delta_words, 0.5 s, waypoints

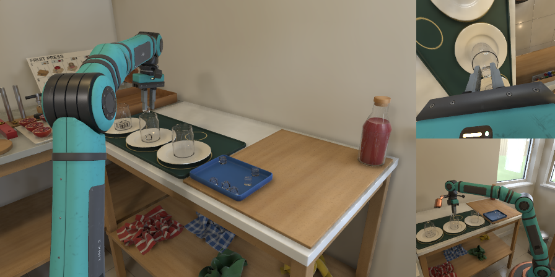R -239 350 1140, -11 99 -8, -70 -14 -70, 21. Camera 500, -2 40 92, 100 4 0

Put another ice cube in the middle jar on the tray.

R left 7 down 53 near 2 close 3
